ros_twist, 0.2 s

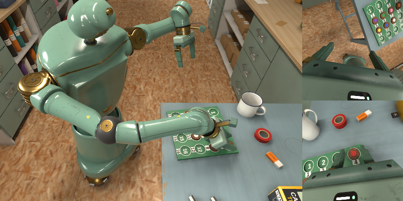R 741 151 38, 52 52 -68, 71 -71 0, 48. L 392 336 152, 36 -11 -92, 8 -99 15, 110. Camera 792 -361 709, -46 51 -73, 74 67 0

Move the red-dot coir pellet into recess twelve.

right_twist: {linear: {x: -0.004, y: 0.003, z: -0.050}, angular: {x: 0.00, y: 0.00, z: 0.00}}
right_gripper: {position: 0.048}
left_twist: {linear: {x: 0.000, y: 0.000, z: 0.000}, angular: {x: 0.00, y: 0.00, z: 0.00}}
left_gripper: {position: 0.110}
